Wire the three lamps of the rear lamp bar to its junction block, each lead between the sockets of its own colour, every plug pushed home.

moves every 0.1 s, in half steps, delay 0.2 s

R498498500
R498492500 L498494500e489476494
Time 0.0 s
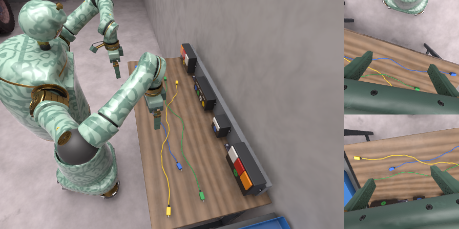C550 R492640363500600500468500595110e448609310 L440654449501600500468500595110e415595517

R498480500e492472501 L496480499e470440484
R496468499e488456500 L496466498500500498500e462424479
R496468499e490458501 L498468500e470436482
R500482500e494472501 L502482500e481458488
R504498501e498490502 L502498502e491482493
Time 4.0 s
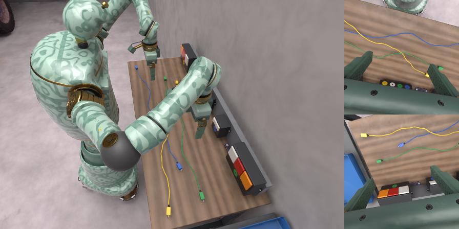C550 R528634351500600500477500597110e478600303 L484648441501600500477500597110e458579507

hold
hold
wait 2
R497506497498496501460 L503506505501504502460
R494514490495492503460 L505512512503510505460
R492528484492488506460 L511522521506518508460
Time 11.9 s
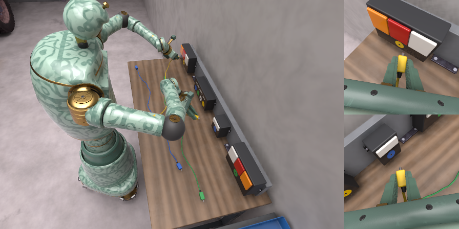C550 R544691411568570480473499404017e510639352 L522691544555568549556514418016e430634552

R509532609500466498500 L493530537501522502500
R508532603500468500500 L496530534501522502500
R512536589502468500500 L503532530501522502500
R523540557502472499500 L516538520501520502500
R532546528502476499500 L528542511502518500500
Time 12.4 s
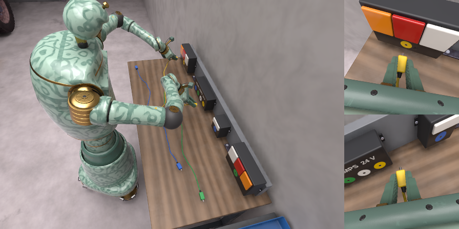C550 R547700441571570501503499400017e508646370 L521699554562569538536517408016e422636554

R530542511502480500500 L530538503502514500500
R523532506500484500500 L524530502502510500500
R512518501 L512514501
L502504500
hold
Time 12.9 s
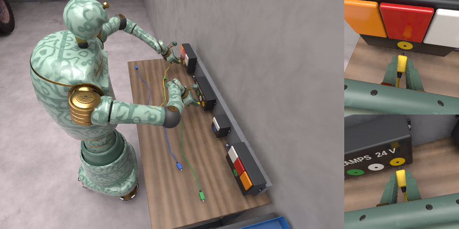C550 R554710448570570515522499402017e507650370 L527710556566569530523519405016e428639552

R500498498
hold
hold
L500496498
R500498498
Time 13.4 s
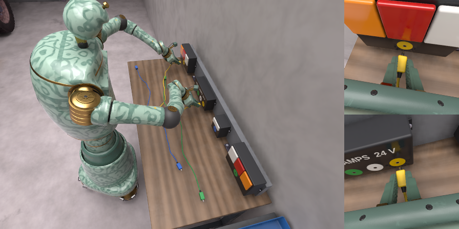C550 R554710448570570515522500402017e507650370 L527710556566569530523519405016e428639552

hold
L498498500
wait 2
R500500500500498500500 L502498500
R501500502 L506500501500502502500
R505500505502498500500 L510500502
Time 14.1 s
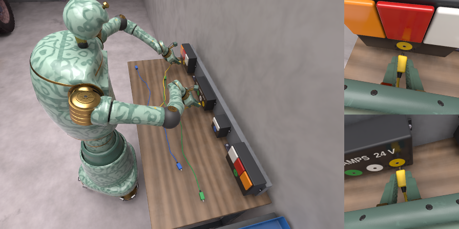C550 R554710448570570516522500402017e507650370 L527709556566569530523519405016e428639552

R505500505 L510500502
R505500505 L510500502
R507500504500498500500 L510498502
R509498504 L510498502
R510498502 L510498500
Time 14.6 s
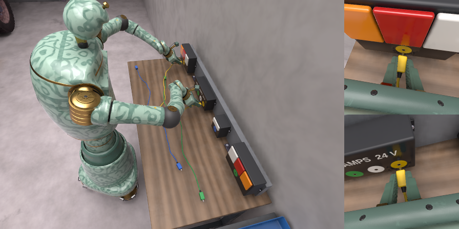C550 R556710449569570517524500403017e507650371 L530710557566570529522519404016e431639551

R510498502 L510498502
R512498501 L512498503
R516498502 L516498504
R520500503 L519498505
R519500505500500498500 L519498505
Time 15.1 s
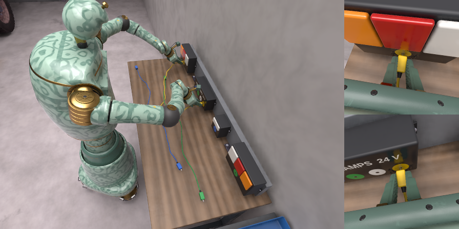C550 R557710449569571517524500403017e507650372 L532710557565570529522519404016e433639550

R523500506 L523498506
R527500506 L527498506
R527500506 L529498507
R529500507 L527498506e516496494
R533500508 L533498508
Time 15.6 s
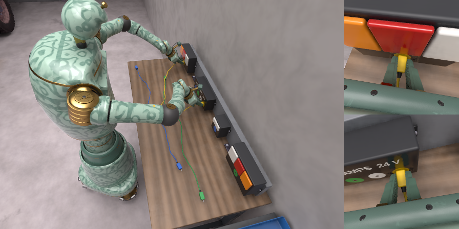C550 R559710450568571517524500403017e507650373 L533710558564571529522520404016e435639549

R539500509 L537498509
R543500510 L541498510
R509508504500500500500 L509508504500500500500
hold
L510508502500500500500
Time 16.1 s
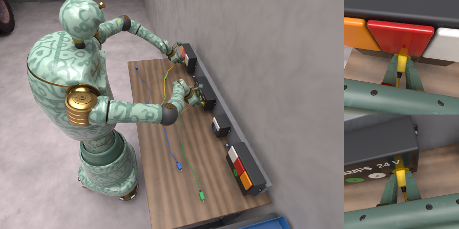C550 R559710450567572517524500403017e507650373 L533710558564571529522520404016e435638549

hold
L514508503
R512508503
R510506502 L510508502
R504504501 L504504501
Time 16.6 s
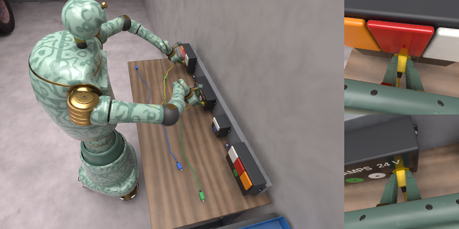C550 R559710450568572517524500403017e507650373 L533710558564571529522520404016e435638549

R498502500 L498502500
R494500499 L496500499
L494500499
R494498499
hold
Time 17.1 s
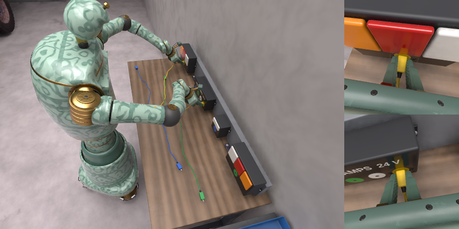C550 R559710450568572517524500403017e507650372 L533710558564571529522520404016e434638550

hold
R498498500500500500500 L498498500500500500500
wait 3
R496498499500500500520 L496498499500500500520
hold
hold
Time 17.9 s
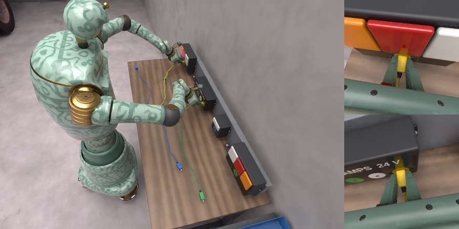C550 R559710450568572517524500403017e507650372 L533710558564571529522520404018e434638550

hold
hold
hold
hold
hold
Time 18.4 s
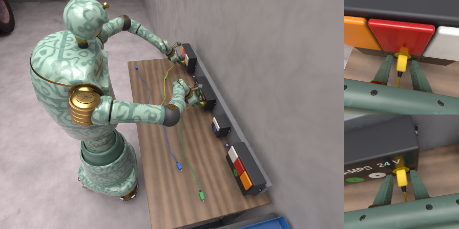C550 R559710450568572517524500403037e507650372 L533710558564571529522520404036e434638550

R496496499 L496496499
R482486496 L483486494
R467474490 L468474488500498502500
R460462480500504502500 L454462485500494500500
R458460469500510502500 L448460484498488500500
R466470453500518500500 L446472485499478498500
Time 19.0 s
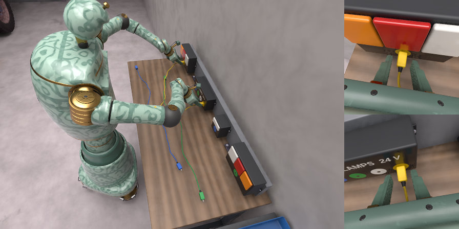C550 R554706448568572517524500403037e508647368 L528706556563571530523520405036e427636552

R474482438498526500500 L445484489499468498500
R477490433498530500500 L445488491499462496500
R477490431500530500500 L445490491499462496500
R478490429498532500500 L442490492499462496500
R477490431498532500500 L443490490499462498500
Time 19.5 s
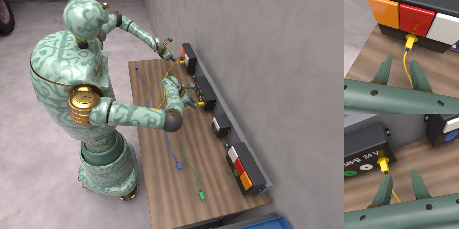C550 R546700434570572502503500400037e509646360 L513700553556570545547517414036e420635554

R475490430498530500500 L443492490499460498500
R476490428498532500500 L443490490499460496500
R475490430500532500500 L443490490499462496500
R475490430500532500500 L441492490499462498500
R475494430498532500500 L439496490499460498500e511496498
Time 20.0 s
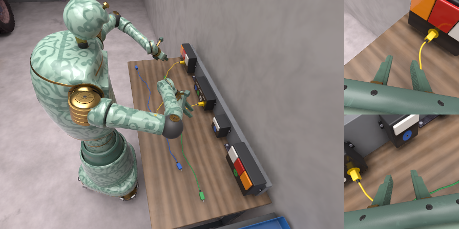C550 R539697414567572482474500403037e509644352 L498696550540568561576513436036e419636555

R475502430498530500500 L439504488499460498500
R473510430498532500500 L441512488499460496500
R473516430498532501500 L441518488499460498500
R473518430498532501500 L439520488499460498500
R473520430500532500500 L440520486500460498500
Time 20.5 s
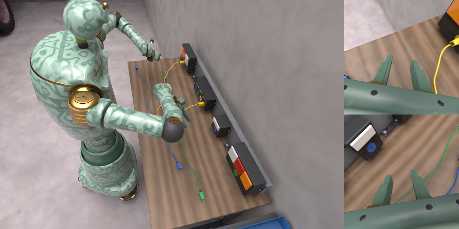C550 R532698395560571463448500415037e509638346 L481697547519568570594508467036e421636554

R472520430500532500500 L440520486500462498500
R471518431498530500500 L440520486499462496500
R473516434498530500500 L438520485499460496500
R473518434500530502500 L438520485499460498500
R473518434500530502500 L440520484499462498500
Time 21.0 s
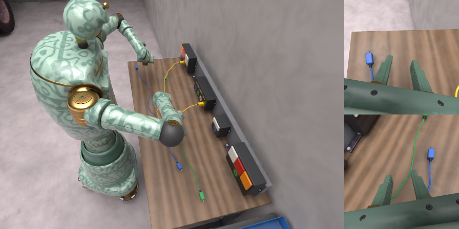C550 R525703376547571447426500433037e508635338 L465703543496569572600504503036e423638553

R474516438498528500500 L446518483499464496500
R479512452498524500500 L458514488499472498500
R485508470500516500500 L471508493498480500500
R491504486 L484504496
hold
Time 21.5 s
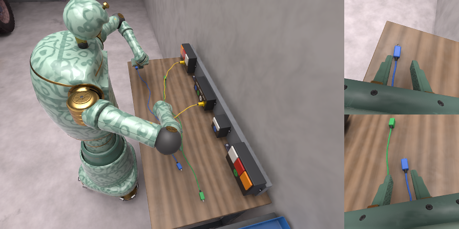C550 R519708361532571437411499454037e505634331 L451708539476570567594501533036e424637553

R500500500
hold
hold
R510516484 L496516518500500498500
R520536468 L490534535
R521544464500502498500 L486542540500502498500
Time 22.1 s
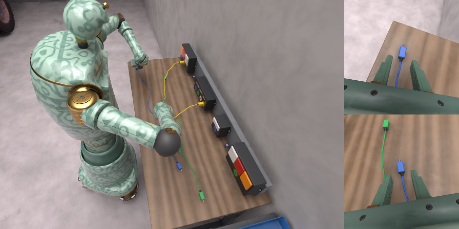C550 R518708359532571437411499455037e504636329 L450709539475571566594501535036e422638554

R520544466 L489544538
R517536473 L491536529
R509526481 L493526519
R502514490 L496512509
hold
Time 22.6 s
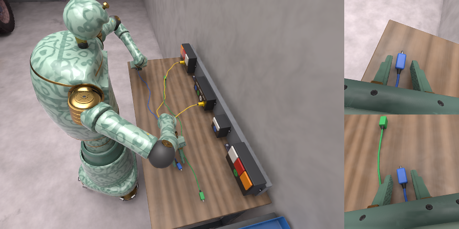C550 R524720351531571436410500456037e500644323 L447719549476570567594500535036e416642554

hold
R500498500500500500464 L498500500500500500464
Re497506497
hold
R498500500
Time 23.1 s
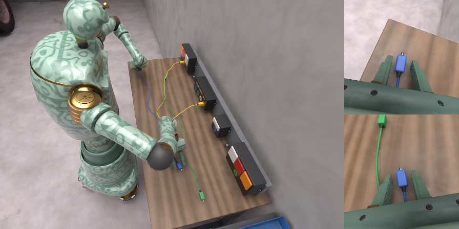C550 R524721350531571436410500456019e500645323 L447721550476571567594500534017e416642554

hold
hold
hold
R497484505500498500500 L503482495500502498500
R495466513500494500500 L507464487500506500500
R497450520500490500500 L517448479500512500500
